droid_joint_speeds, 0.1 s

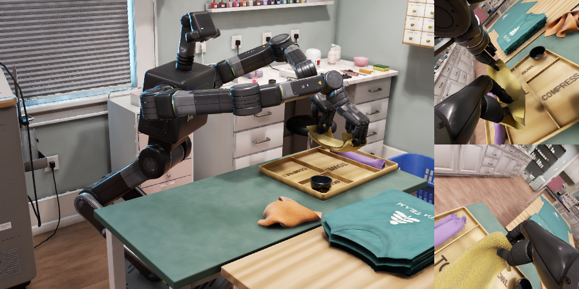R joints 110 2 -91 49 66 -76 60, 709 -5 137, 0 0 -100, 98 -18 0, 0, tips 22 34 125, 25 52 126, 6 46 124, -10 43 56, -22 42 51. L joints 127 34 -111 99 88 -51 40, 570 77 138, 1 0 -100, -87 50 -1, 0, tips 7 -33 124, 23 -45 124, 7 -51 126, -10 -43 56, -22 -42 51. Torso joints 176. Base. Camera 952 -1742 738, -37 86 -34, 92 40 1

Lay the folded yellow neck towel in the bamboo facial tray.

[0.00, 0.02, 0.00, 0.02, 0.00, 0.00, 0.00, 1.00, 0.000, 0.000, 0.000, 0.000, 0.000, 0.000, 0.000, 0.000, 0.000, 0.000, 0.000, 0.000, 0.000, 0.000, 0.000, 0.00, -0.02, 0.00, -0.01, 0.00, -0.01, 0.01, 1.00, 0.000, 0.000, 0.000, 0.000, 0.000, 0.000, 0.000, 0.000, 0.000, 0.000, 0.000, 0.000, 0.000, 0.000, 0.000, 0.000, 0.003, 0.008, 0.12]
